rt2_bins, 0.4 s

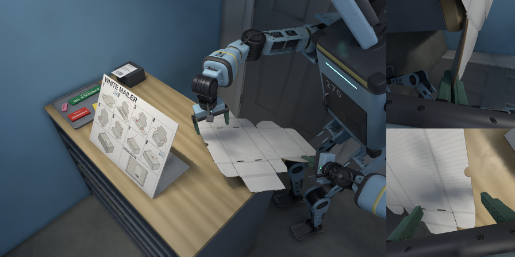R 609 -68 105, -17 -2 -98, 98 1 -17, 110. L 270 105 -6, 10 -86 -50, -20 -51 84, 3. Base. Camera 863 635 836, -17 -69 -71, -97 26 -2

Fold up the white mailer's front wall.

0 128 130 87 128 128 128 0 129 128 126 132 121 128 255 128 128 128
